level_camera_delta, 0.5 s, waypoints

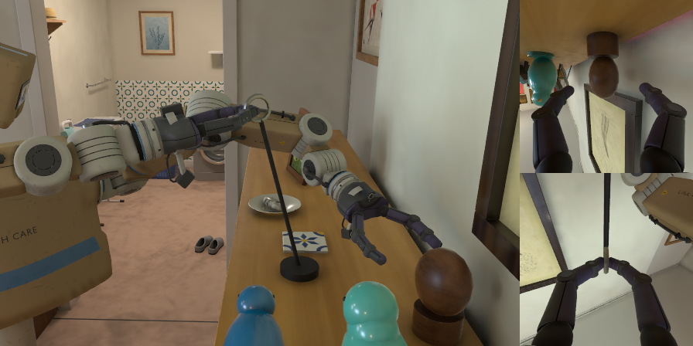R -17 127 727, 89 -19 40, -41 0 91, 0, tips 0 -8 145, 0 7 146. L 233 331 660, 46 31 -83, 87 1 49, 100, tips 0 59 146, 0 -58 147. Camera 1797, 0 30 95, 100 -1 0

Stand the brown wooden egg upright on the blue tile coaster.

R500500500t500509496i500488495 L501502490502504499496t500496500i500504500
